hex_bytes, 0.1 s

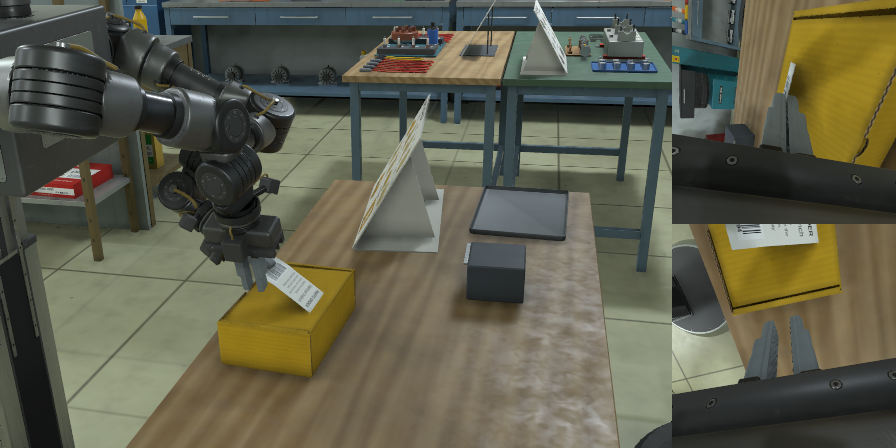R -147 549 1125, 8 96 26, 95 0 -30, 14. L -141 580 1255, 74 49 -46, -47 87 15, 0. Base. Camera 726, -1 37 93, 100 3 0

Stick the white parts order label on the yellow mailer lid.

800800800800800800DF27F9861807800800800FFF800800800
